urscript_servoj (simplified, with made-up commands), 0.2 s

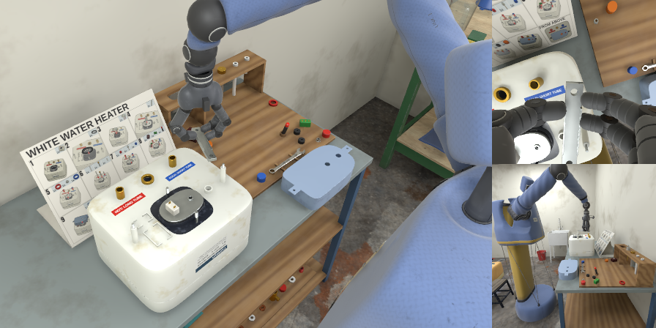R joints 119 24 -114 107 -72 21 -80, 727 -56 289, 1 0 -100, -32 -95 0, 16, tips 0 -21 158, 15 17 159, -15 18 160. Torso joints 704. Base. Camera -12 527 1113, 50 -52 -70, -67 -74 7
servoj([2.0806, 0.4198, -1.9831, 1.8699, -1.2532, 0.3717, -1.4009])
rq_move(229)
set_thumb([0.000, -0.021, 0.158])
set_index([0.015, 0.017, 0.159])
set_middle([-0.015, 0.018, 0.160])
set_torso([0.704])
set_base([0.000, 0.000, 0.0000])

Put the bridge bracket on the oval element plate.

servoj([2.0729, 0.3565, -1.9493, 1.8865, -1.2444, 0.3852, -1.4434])
rq_move(253)
set_thumb([0.000, -0.009, 0.152])
set_index([0.015, 0.009, 0.156])
set_middle([-0.015, 0.006, 0.154])
set_base([0.000, 0.000, -0.0001])
